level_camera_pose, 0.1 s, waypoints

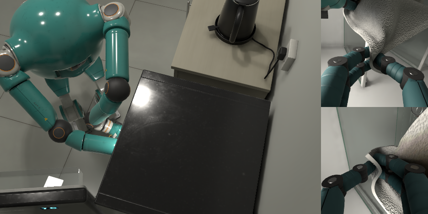R 63 1447 391, 78 59 -21, -57 81 15, 0, tips 0 -6 142, 12 6 145, -12 4 144. L -108 1447 527, 85 46 -28, -47 88 3, 0, tips 0 7 146, 12 -5 147, -12 -5 147. Camera 1984, 0 90 44, 100 0 0
R516862348578559479443581515000t500500500i500500500m500500500 L473862382585546472453588503000t500500500i500500500m500500500

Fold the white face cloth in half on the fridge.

R511862355577560479443580516000t500522487i500481489m500482490 L473862382585546473453588503001t500468478i500525484m500526485
